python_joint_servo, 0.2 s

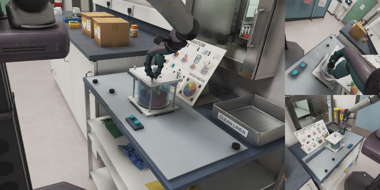R joints 56 75 57 91 -25 62 -104, 465 -40 978, -5 5 -100, -25 97 6, 20, tips 15 29 124, 24 64 125, 6 63 125, -10 42 56, -22 42 51. Torso joints 854. Base. Camera 48 -814 1317, 39 81 -44, 91 -41 6
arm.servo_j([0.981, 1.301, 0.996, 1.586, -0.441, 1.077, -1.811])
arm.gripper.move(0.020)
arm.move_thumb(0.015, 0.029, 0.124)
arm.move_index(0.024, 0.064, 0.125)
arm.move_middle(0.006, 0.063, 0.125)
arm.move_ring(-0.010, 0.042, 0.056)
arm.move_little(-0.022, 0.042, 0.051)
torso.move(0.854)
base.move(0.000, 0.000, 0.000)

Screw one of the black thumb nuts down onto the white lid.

arm.servo_j([0.978, 1.309, 0.990, 1.583, -0.445, 1.070, -1.815])
arm.gripper.move(0.005)
arm.move_thumb(0.017, 0.043, 0.120)
arm.move_index(0.023, 0.057, 0.123)
arm.move_middle(0.006, 0.058, 0.123)
arm.move_little(-0.021, 0.042, 0.051)
